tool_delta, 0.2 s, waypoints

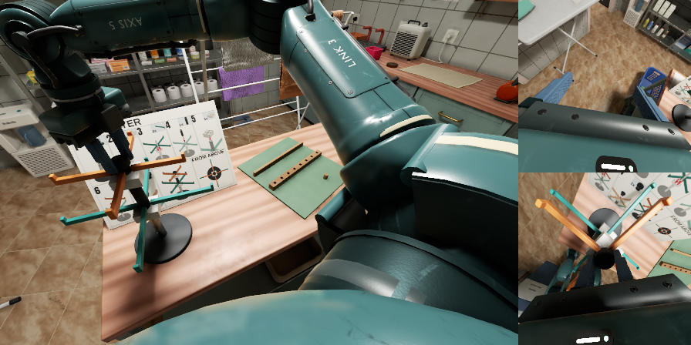R -271 263 312, 0 100 0, 28 0 96, 32. L -560 227 -138, -62 63 46, 59 0 81, 110. Base. Head -43 44. Camera 554, 0 69 73, 100 0 0

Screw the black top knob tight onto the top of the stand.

R499499510500500523490 L500500501 B500500500
